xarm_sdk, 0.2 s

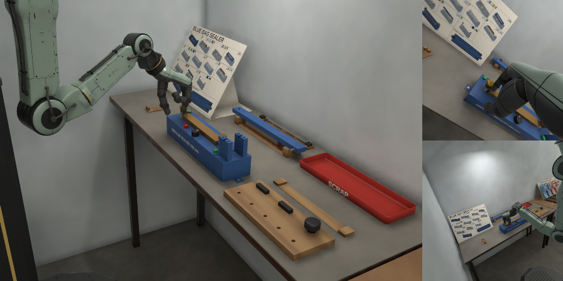R 477 70 110, 1 0 -100, 100 -6 1, 21, tips 19 31 149, 19 88 151, 8 53 90, -13 48 80. Base. Camera -222 -1155 671, 51 74 -43, 83 -56 2
arm.set_servo_cartesian([476.5, 70.1, 109.6, 179.5, -0.1, 86.4])
arm.set_gripper_position(152)
arm.move_thumb(19.5, 30.8, 149.0)
arm.move_index(18.9, 88.3, 151.2)
arm.move_middle(7.9, 52.6, 89.7)
arm.move_ring(-13.3, 48.2, 79.8)
base.move(0.0, 0.0, 0.0)

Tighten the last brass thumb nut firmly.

arm.set_servo_cartesian([481.2, 94.7, 108.5, 179.7, -0.5, 87.2])
arm.set_gripper_position(126)
arm.move_thumb(19.6, 30.9, 149.0)
arm.move_index(20.1, 79.7, 149.9)
arm.move_middle(7.8, 52.7, 89.7)
arm.move_ring(-13.3, 48.2, 79.9)
base.move(-0.1, 0.0, 0.1)
